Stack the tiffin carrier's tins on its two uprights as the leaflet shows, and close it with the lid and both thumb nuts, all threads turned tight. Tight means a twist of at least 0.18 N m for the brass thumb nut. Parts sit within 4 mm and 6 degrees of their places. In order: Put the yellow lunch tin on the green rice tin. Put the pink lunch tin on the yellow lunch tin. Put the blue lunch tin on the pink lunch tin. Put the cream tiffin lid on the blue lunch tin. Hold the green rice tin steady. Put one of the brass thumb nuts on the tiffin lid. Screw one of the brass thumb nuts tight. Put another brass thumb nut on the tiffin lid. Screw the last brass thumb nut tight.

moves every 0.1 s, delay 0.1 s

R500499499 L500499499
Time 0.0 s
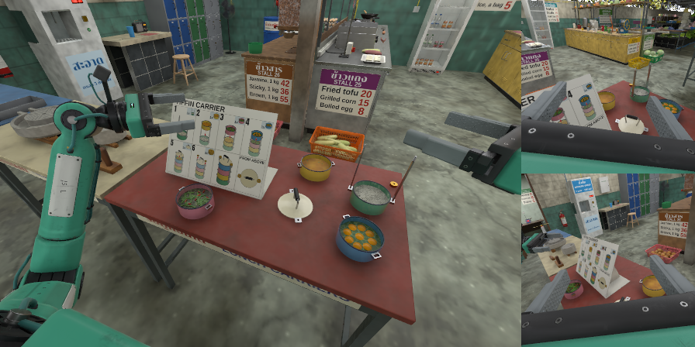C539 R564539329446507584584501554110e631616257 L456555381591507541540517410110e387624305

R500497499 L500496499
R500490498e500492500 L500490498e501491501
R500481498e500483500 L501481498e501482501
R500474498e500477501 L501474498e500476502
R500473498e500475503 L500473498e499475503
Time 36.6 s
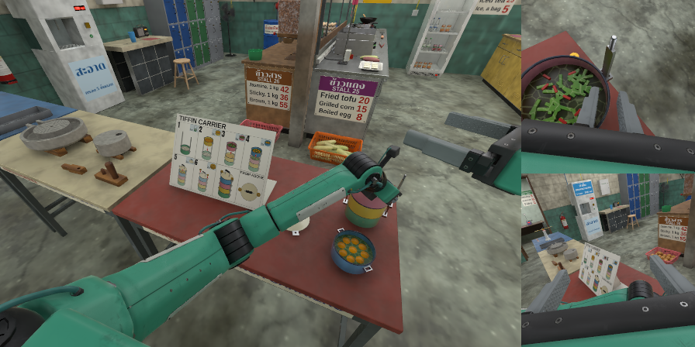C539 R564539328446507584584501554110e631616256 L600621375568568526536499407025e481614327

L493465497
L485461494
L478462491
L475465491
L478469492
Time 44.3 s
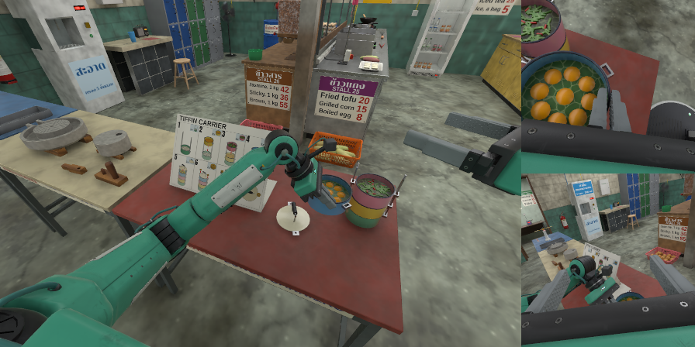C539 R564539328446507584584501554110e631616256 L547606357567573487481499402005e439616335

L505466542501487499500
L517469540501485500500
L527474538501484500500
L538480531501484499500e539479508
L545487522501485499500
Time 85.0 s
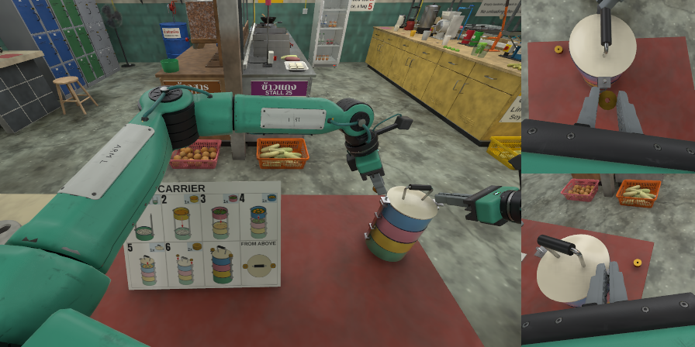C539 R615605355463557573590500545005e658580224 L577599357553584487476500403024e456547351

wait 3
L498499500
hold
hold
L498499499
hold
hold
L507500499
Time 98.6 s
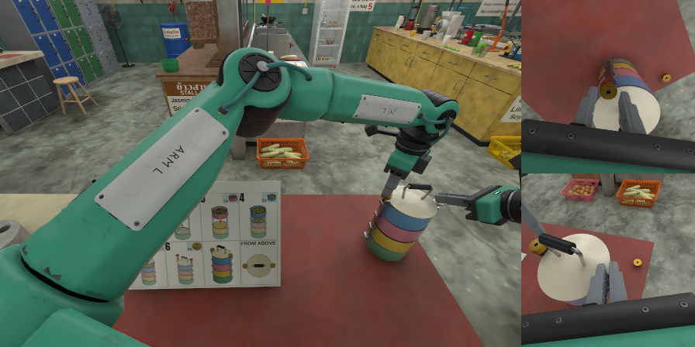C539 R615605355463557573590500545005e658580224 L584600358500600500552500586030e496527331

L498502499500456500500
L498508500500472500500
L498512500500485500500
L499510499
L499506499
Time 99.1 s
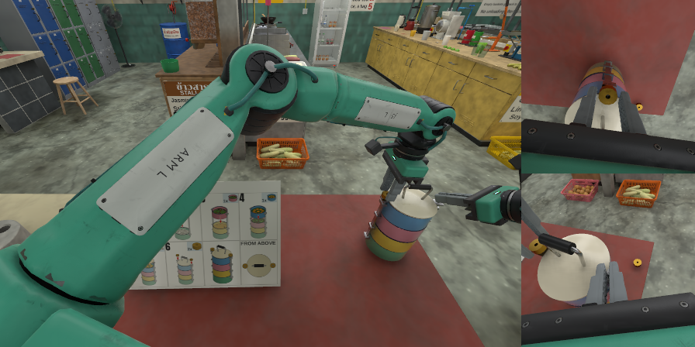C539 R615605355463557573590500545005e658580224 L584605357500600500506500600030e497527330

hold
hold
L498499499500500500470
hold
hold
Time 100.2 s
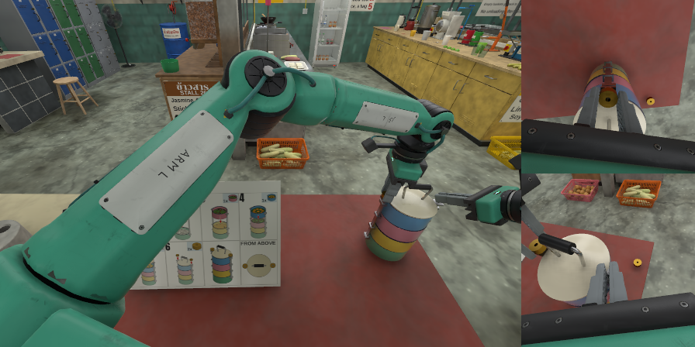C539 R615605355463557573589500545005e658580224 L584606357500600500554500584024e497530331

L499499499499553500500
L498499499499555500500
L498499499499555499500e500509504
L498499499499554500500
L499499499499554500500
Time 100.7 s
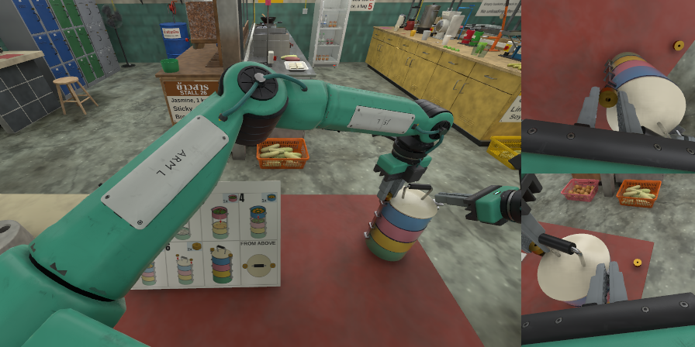C539 R615605355463557573589500545005e658580224 L584606358500600500600500510024e495534334

L499499499499554500500
L498499499500554500500
L498499499500555500500
L498498499499555500500
L498498499499554500500
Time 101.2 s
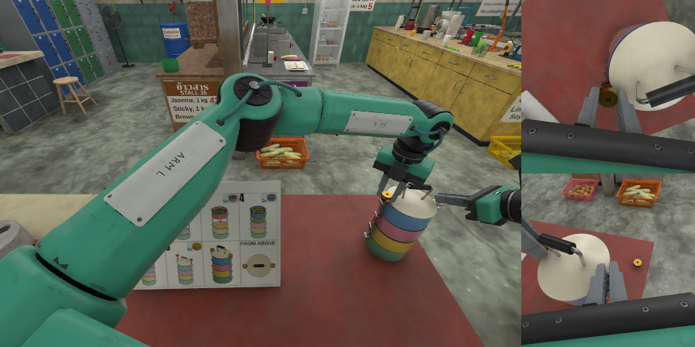C539 R615605355463557573589500545005e658580224 L584606357500600500553500415024e494538336

L498498499500554500500
L498498499500554500500
L498498499499554500500e502507500
L498498499499555500500
L498498499500555500500
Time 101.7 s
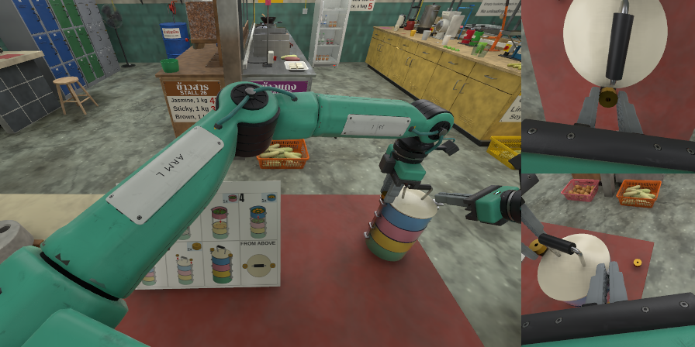C539 R615605355463557573589500545005e658580224 L584606357500600500466500406024e493541337

L498498499499554500500
L498498499499554500500
L498498499500554500500
L499498499500554500500
L499498499499554500500
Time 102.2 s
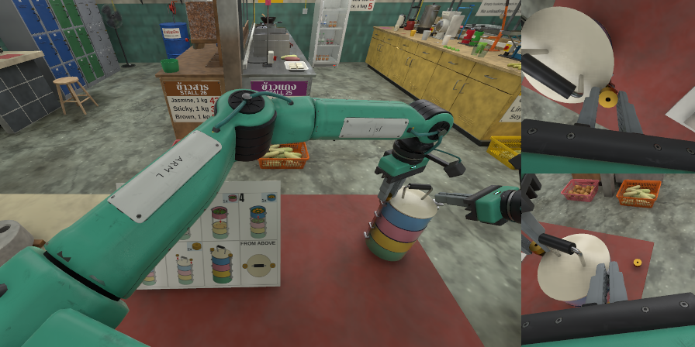C539 R615605355463557573590500545005e658580224 L584606357500600500402500478024e492544338

L499499499499555500500e504504498
L499499499500555500500
L499499499500554500500
L499499499500553500500
L499499499500548500500
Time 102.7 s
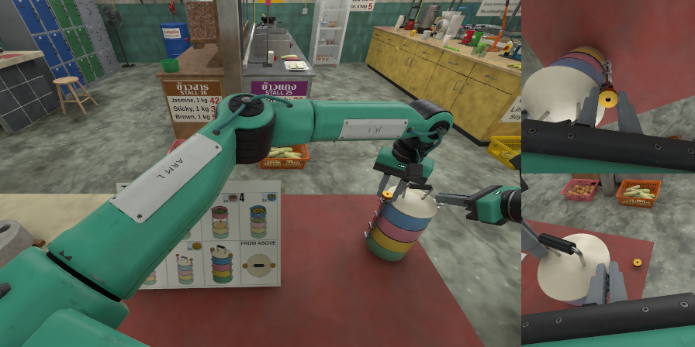C539 R615605355463557573590500545005e658580224 L584606358500600500429500570024e492546338

L499499499500540500500
L499498499500523500500
L499498499500508500500
hold
hold
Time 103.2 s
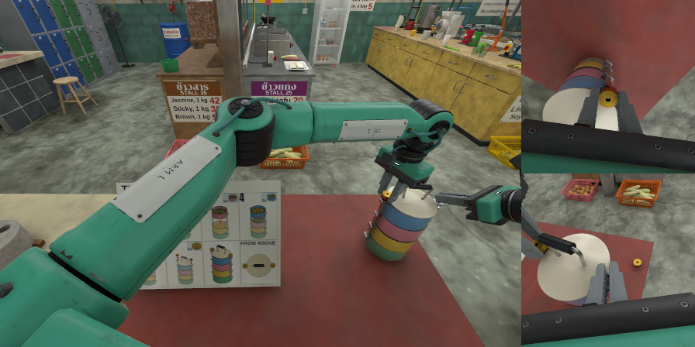C539 R615604355463557573590500545005e658580224 L584606358500600500459500591024e492547338

L499499499500500500510
L499499499500500500506
hold
L498499499
L498494499500497500500
L498484499500492500500
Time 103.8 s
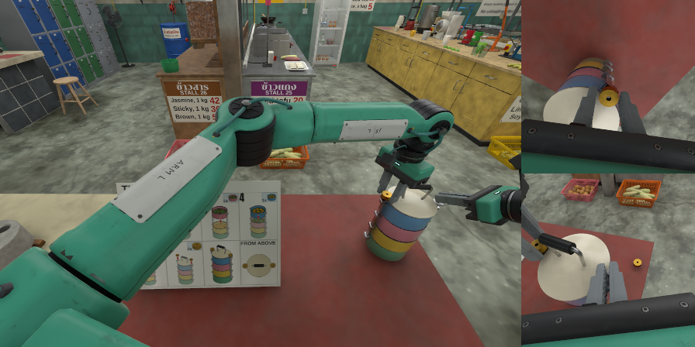C539 R615604355463557573590500545005e658580224 L584606357500600500459500591030e493547338

L499483499500479500500
L499490499500462500500
L499497500501451500500
L499499500501447500500
L498499499500446500500
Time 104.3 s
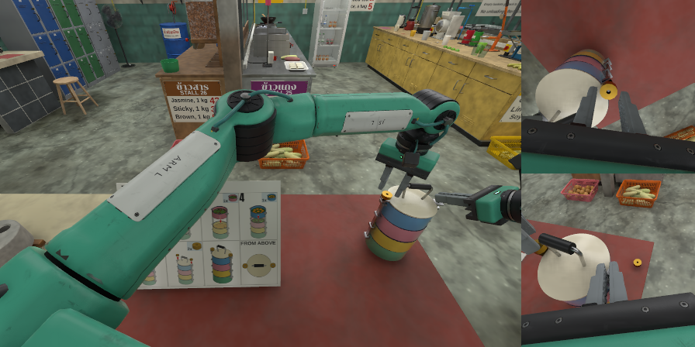C539 R615604355463557573590500545005e658580224 L584601358500600500414500552030e493543337

L498499499500446500500e502494497
L498499500500446500500
L499499499501447500500
L499499499501447500500
L499499499501447499500
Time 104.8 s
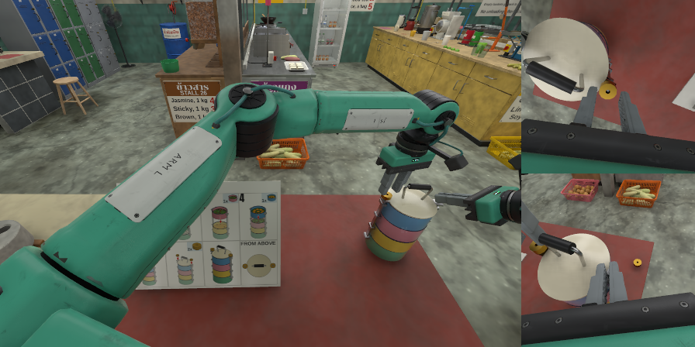C539 R615605355463557573589500545005e658580224 L584601357499600500410499456030e493540337

L498499500500447499500
L498499500500446500500
L499499500500446500500
L499499499501447500500
L498499499501447500500
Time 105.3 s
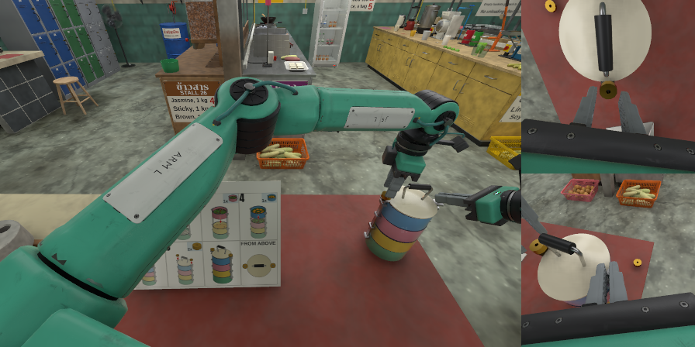C539 R615605355463557573590500545005e658580224 L584601358500600500497500400030e493538336

L498499499500446500500
L499499499500446500500e504494495
L499499499501447500500
L499498499501447500500
L499499499500447500500
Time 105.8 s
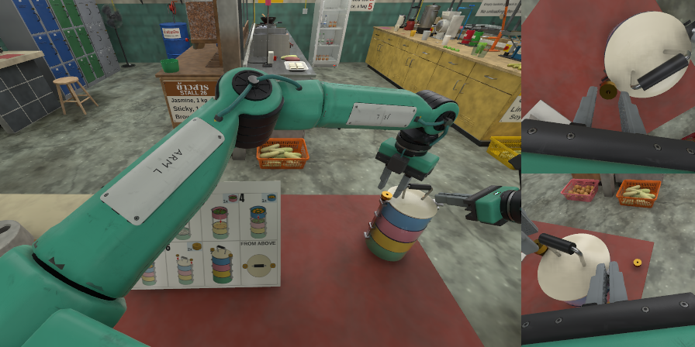C539 R615605355463557573590500545005e658580224 L584601358500600500582500443030e494534334

L498499499500446500500
L498499499500446500500
L498499499501447500500
L499499499501447500500
L499499499500446500500e507493493
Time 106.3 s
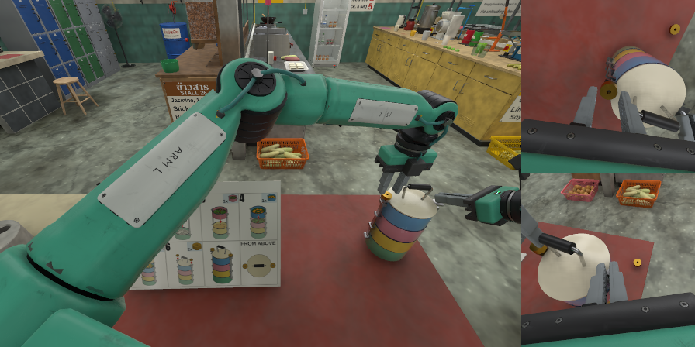C539 R615605355463557573590500545005e658580224 L584601357500600500593500537030e495531333

L499499500500446500500
L499498500501447500500
L498499499500447500500
L498502499500455500500
L498508499500471500500
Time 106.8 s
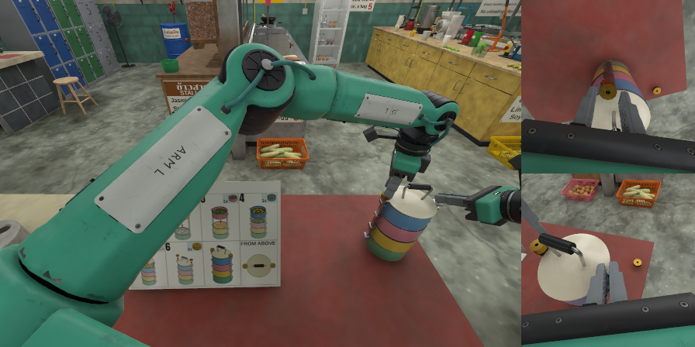C539 R615605355463557573590500545005e658580224 L584601358500600500524500597030e497526330

L499512499500486500500
L499511500500495500500
L499506500
hold
hold
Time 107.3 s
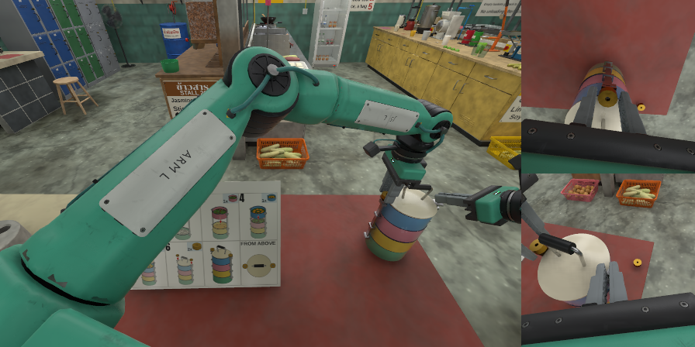C539 R615605355463557573590500545005e658580224 L584606358500600500511500599030e498528330

L498499499500500500470
hold
hold
hold
L499499499500503500500
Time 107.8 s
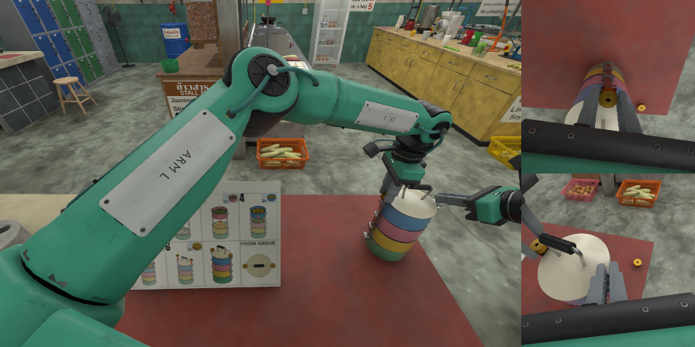C539 R615605355463557573589500545005e658580224 L584606358500600500511500599024e498528330

L499499499500516500500
L499499499500531500500
L499499499500543500500
L499499499500550499500
L499499499500554499500
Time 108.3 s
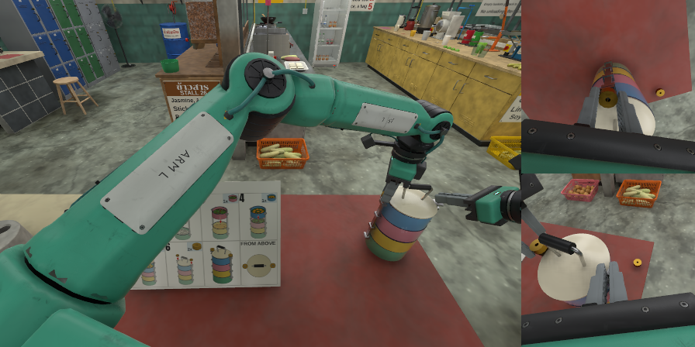C539 R615605355463557573589500545005e658580224 L584606358500600500565500576024e496531332

L499499499499555500500
L499499498499554500500
L498499498499554500500
L498499499499554500500
L498499499499554500500
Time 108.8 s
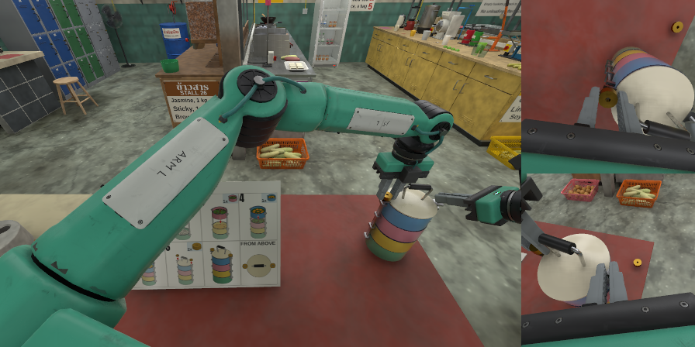C539 R615605355463557573589500545005e658580224 L584606358500600500597500476024e495535334

L498499499499554500500e501508501
L498499499500554500500
L498499499500554500500
L498499499499555500500
L498499499499555500500
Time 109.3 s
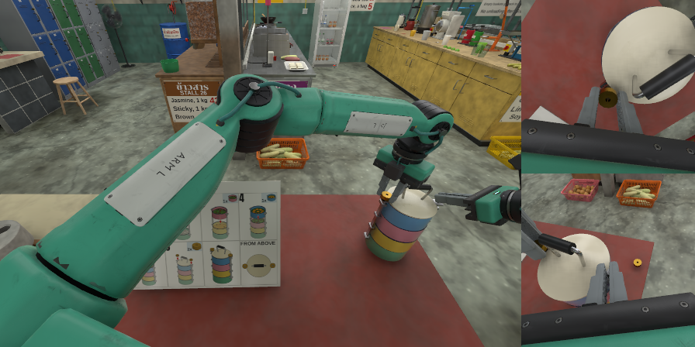C539 R615605355463557573589500545005e658580224 L584606357500600500540500409024e494539336

L498499499499554500500
L498499499499554500500
L498499500499554500500
L498499500499554500500
L498499500499554500500
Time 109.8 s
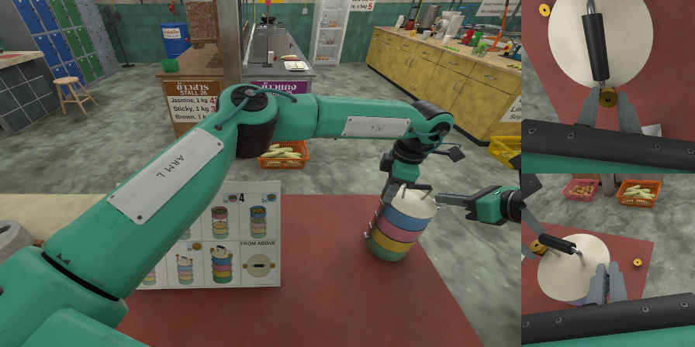C539 R615605355463557573590500545005e658580224 L584606358500600501445500417024e493542337

L498499499499555500500e503504499
L498499499499555500500
L499499499500554500500
L499499499500554500500
L499499499500554500500
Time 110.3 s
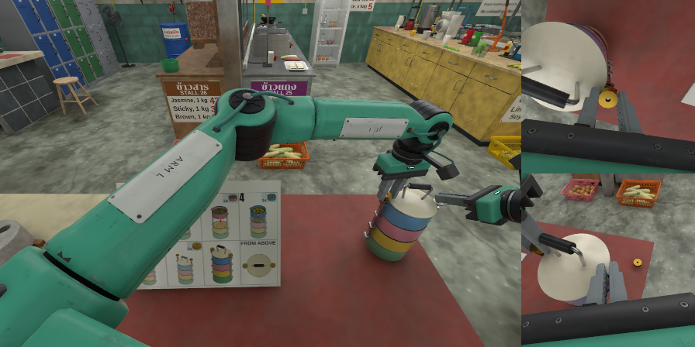C539 R615605355463557573590500545005e658580224 L584606358500600500401500512024e493544338

L499499499500555500500
L499499499500555500500
L499499499500553500500
L499499499500548500500
L499499499500539500500
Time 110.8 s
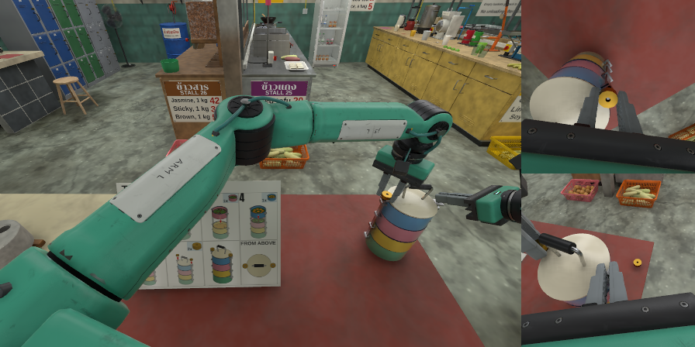C539 R615605355463557573590500545005e658580224 L584606358500600500451500587024e492547338

L499499499500523500500
hold
hold
hold
L499499499500500500510
L499499499500500500506
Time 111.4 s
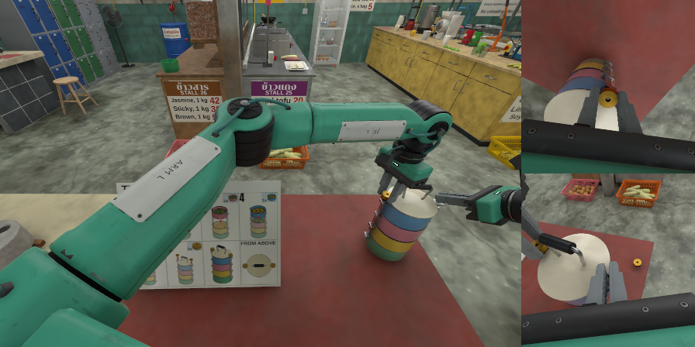C539 R615605355463557573590500545005e658580224 L584606358500600500463500593024e492547339

hold
hold
L499494499500497500500
L499484499500492500500
L498482500500479500500
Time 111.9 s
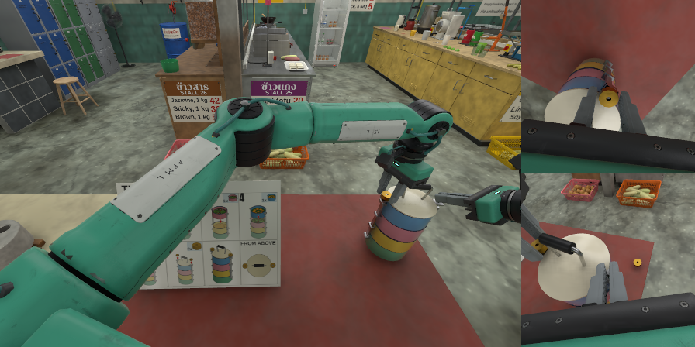C539 R615605355463557573589500545005e658580224 L584605357500600500460500592030e492546338

L498490500500462500500
L498497500500451500500
L499499499500447500500e504495497
L499499499500446500500
L499499499501446500500
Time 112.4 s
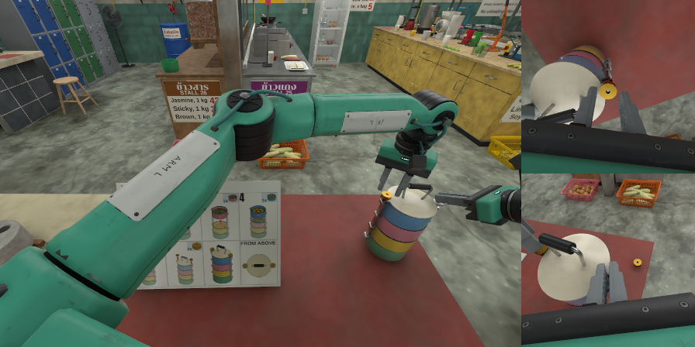C539 R615605355463557573589500545005e658580224 L584601358500600500407500538030e493543337

L498499499500447500500
L498499499500447500500
L498499500500446500500
L499499499500446500500
L499499500501447500500
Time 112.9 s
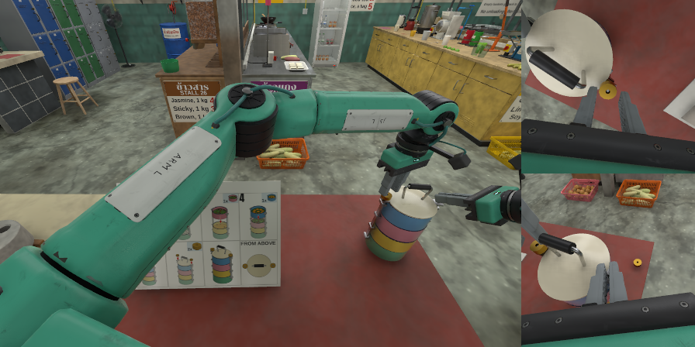C539 R615605355463557573589500545005e658580224 L584601358500600500424500435030e493541337

L499499500501447500500e504494496
L498499499500446500500
L498499499500446500500
L498499499501447500500
L499499499501447500500
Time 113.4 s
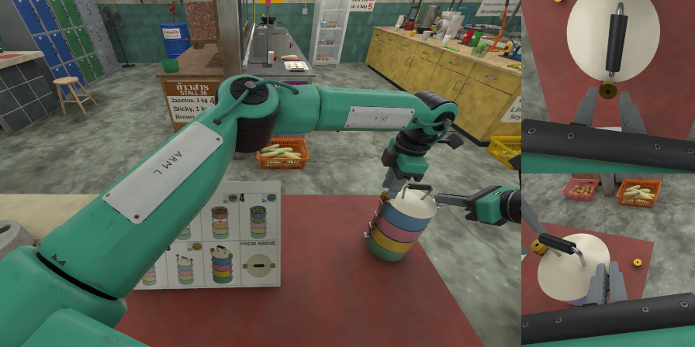C539 R615605355463557573589500545005e658580224 L584601358500600500513500401030e494537336

L499499499500446500500
L499499500500446500500
L499499499501447500500
L498499499501447500500e505493495
L499499499500446500500
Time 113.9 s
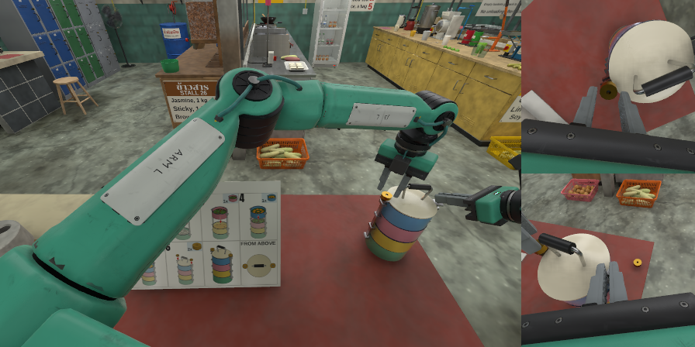C539 R615605355463557573589500545005e658580224 L584601358500600500585500448030e494534334

L499499499500446500500
L498499499501447500500
L498498500501447500500
L498499499500446500500
L499499500500446500500
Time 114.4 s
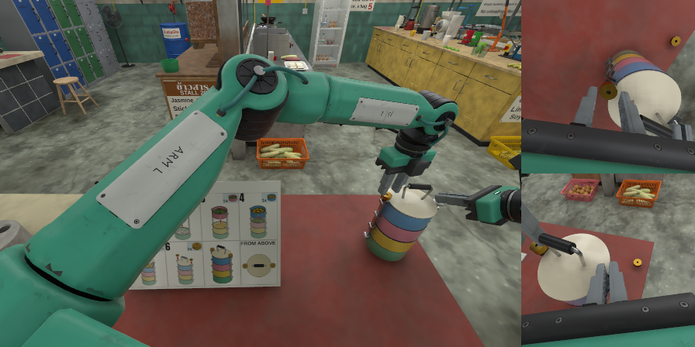C539 R615605355463557573589500545005e658580224 L584601358500600500590500543030e495530332

L499499500500447500500
L498499499500447500500e507493493
L498503498500455500500
L499508499501471500500
L499511500500486500500
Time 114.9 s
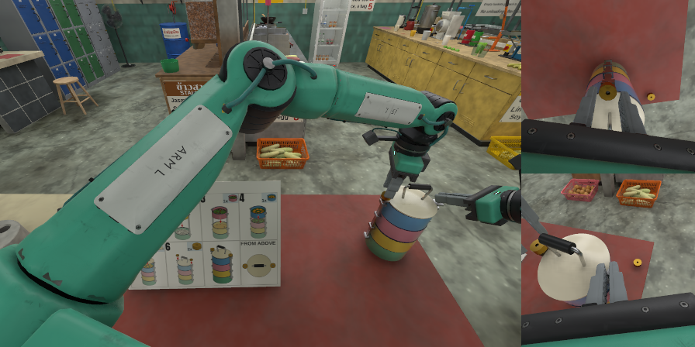C539 R615605355463557573589500545005e658580224 L584603358500600500519500598030e497526329

L499510500500495500500
L498506499
hold
hold
hold
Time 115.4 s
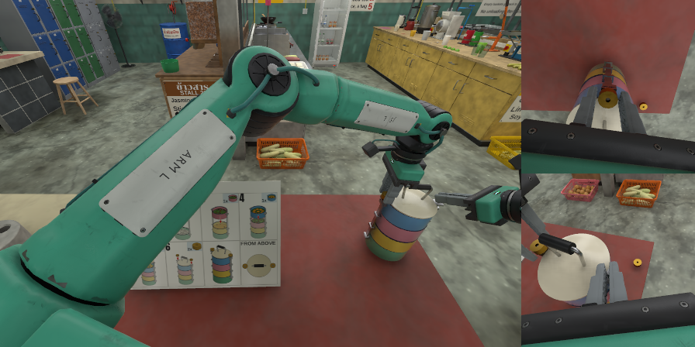C539 R615605355463557573589500545005e658580224 L584606358500600500515500599030e498527330

L499499500500500500470
hold
hold
hold
L499499499500508500500
L499499499500523500500
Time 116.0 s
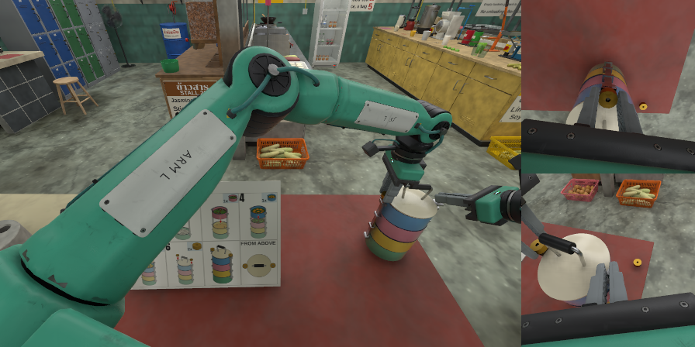C539 R615605355463557573590500545005e658580224 L584606358500600500516500599024e498528330

L499499499500537500500
L499499499500547500500
L499499499499552500500
L499499499499553500500
L498499498499553500500
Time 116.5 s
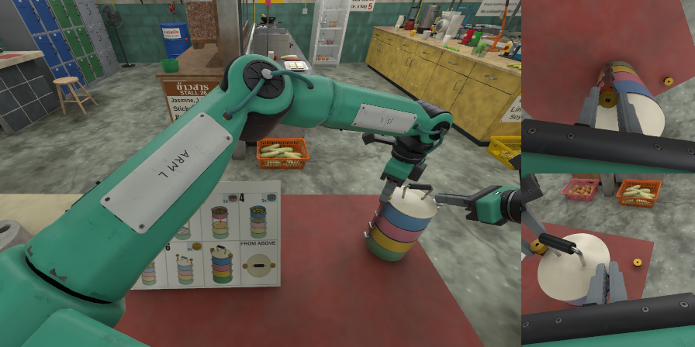C539 R615605355463557573589500545005e658580224 L584606358500600500581500559024e496532332

L498499498499553500500
L498499499499553500500
L498499499499554500500
L498499499499554500500e502508501
L498499499500553500500
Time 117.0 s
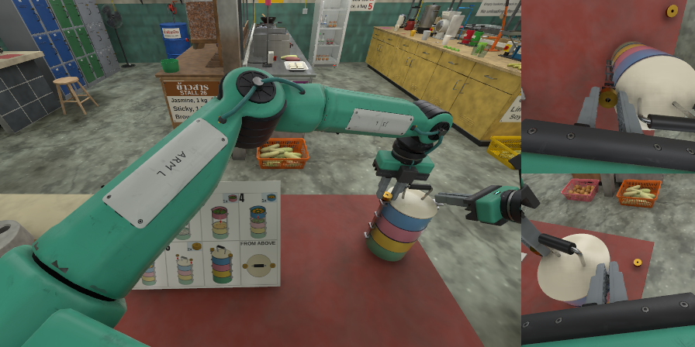C539 R615605355463557573589500545005e658580224 L584606358500600500594500465024e494536335

L498499499500553500500
L498499499500553500500
L498499499499553500500
L498499500499553500500
L498499500499554500500
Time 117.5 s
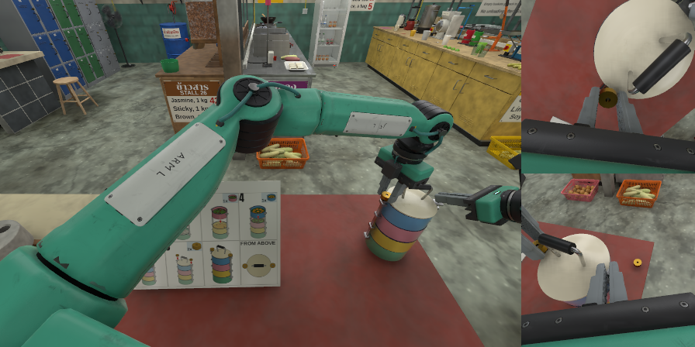C539 R615605355463557573589500545005e658580224 L584606358500600500513500401024e494539336

L497499500499554500500
L498499500499553500500
L498499500500553500500
L498499499499553500500
L498499499499553500500e503504499
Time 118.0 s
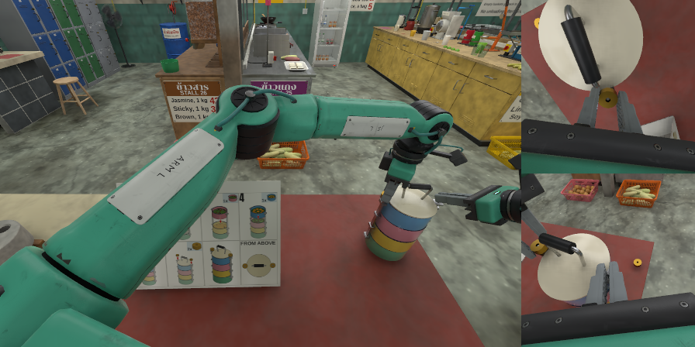C539 R615605355463557573589500545005e658580224 L584606358500600500431500428024e493543337

L498499500500553500500
L498499500500554500500
L498499500500554500500
L499499499500554500500
L499499499500553500500
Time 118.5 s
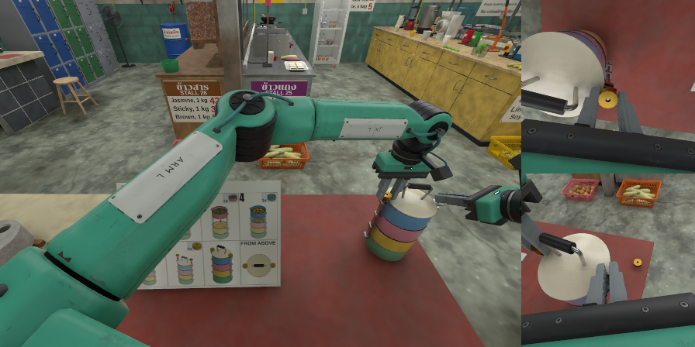C539 R615605355463557573590500545005e658580224 L584606358500600500402500518024e492545338

L499499499500553500500
L499499499500550500500
L499499499500544500500
L499499499500531500500
L499499499500514500500
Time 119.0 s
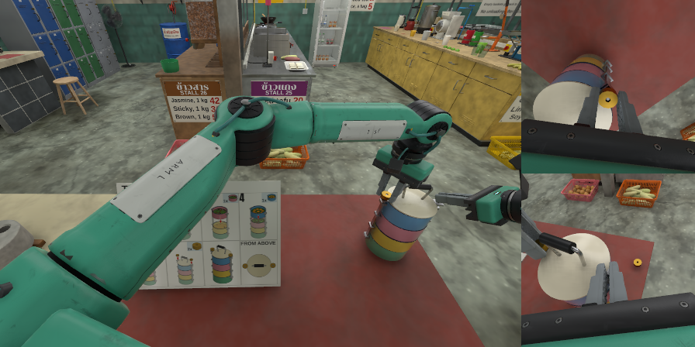C539 R615605355463557573589500545005e658580224 L584606358500600500452500588024e492547338

hold
hold
L499499499500500500510
L499499499500500500506
hold
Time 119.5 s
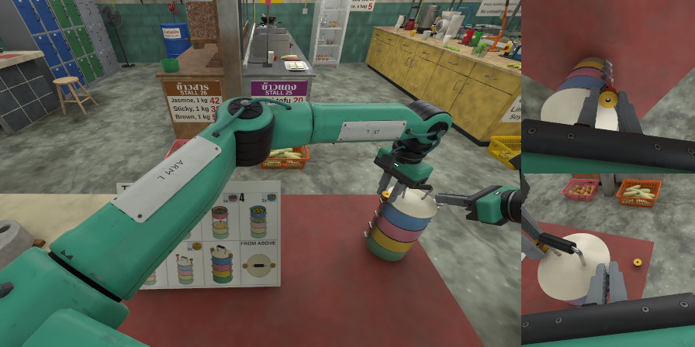C539 R615605355463557573589500545005e658580224 L584606358500600500458500591034e492547338

hold
L499498499500499500500
L499490499500495500500
L499482499500487500500
L498485500500471500500
